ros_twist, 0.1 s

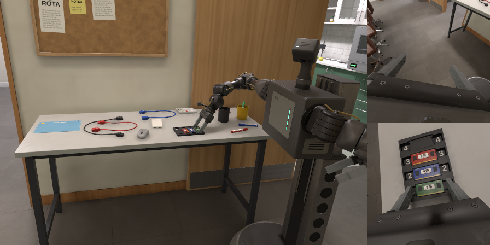R 422 -477 23, 55 10 -83, 18 -98 0, 82. L 233 541 288, 82 -20 -54, -41 -86 -30, 110. Base. Camera 752 1148 667, -13 -93 -35, -99 13 4

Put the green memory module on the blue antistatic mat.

right_twist: {linear: {x: 0.000, y: 0.000, z: 0.000}, angular: {x: 0.00, y: 0.00, z: 0.00}}
right_gripper: {position: 0.082}
left_twist: {linear: {x: 0.000, y: 0.000, z: 0.000}, angular: {x: 0.00, y: 0.00, z: 0.00}}
left_gripper: {position: 0.110}
cmd_vel: {linear: {x: 0.000, y: 0.000}, angular: {z: 0.00}}
